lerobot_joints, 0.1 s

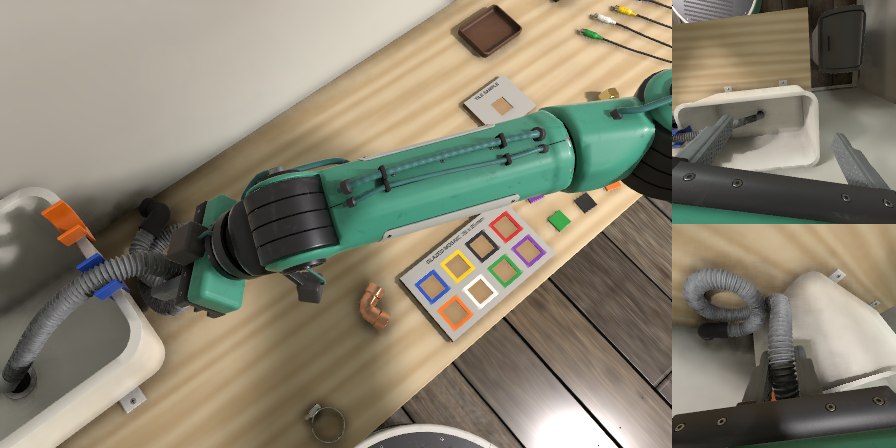R joints 78 9 -89 95 66 -47 29, 558 213 940, 21 67 -71, -89 43 14, 23. L joints 17 114 2 110 119 -99 19, 393 513 1199, 0 0 -100, 0 100 0, 110. Torso joints 615. Camera 351 113 1522, 32 -16 -93, -37 -93 3
{"right_j1.pos": 78.4, "right_j2.pos": 9.4, "right_j3.pos": -89.1, "right_j4.pos": 94.6, "right_j5.pos": 66.1, "right_j6.pos": -46.6, "right_j7.pos": 29.1, "right_grip.pos": 21, "left_j1.pos": 17.0, "left_j2.pos": 114.4, "left_j3.pos": 1.9, "left_j4.pos": 110.2, "left_j5.pos": 119.2, "left_j6.pos": -99.5, "left_j7.pos": 19.4, "left_grip.pos": 100, "t1.pos": 615.0}

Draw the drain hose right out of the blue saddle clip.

{"right_j1.pos": 80.8, "right_j2.pos": 12.5, "right_j3.pos": -88.2, "right_j4.pos": 96.1, "right_j5.pos": 71.0, "right_j6.pos": -51.2, "right_j7.pos": 31.1, "right_grip.pos": 14, "left_j1.pos": 17.0, "left_j2.pos": 114.4, "left_j3.pos": 2.0, "left_j4.pos": 110.2, "left_j5.pos": 119.2, "left_j6.pos": -99.5, "left_j7.pos": 19.4, "left_grip.pos": 100, "t1.pos": 614.9}
